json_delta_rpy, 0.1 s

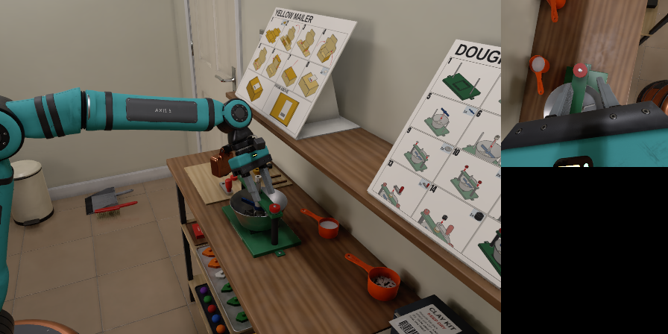R 837 2 165, 24 -43 -87, -87 -49 0, 45. Base. Camera 557 -900 722, 23 86 -45, 96 -27 -2

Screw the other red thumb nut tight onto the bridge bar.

{"arm": {"position": {"x": -12.4, "y": 19.0, "z": -3.3}, "rotation": {"roll": 0.8, "pitch": 0.1, "yaw": 1.2}}}
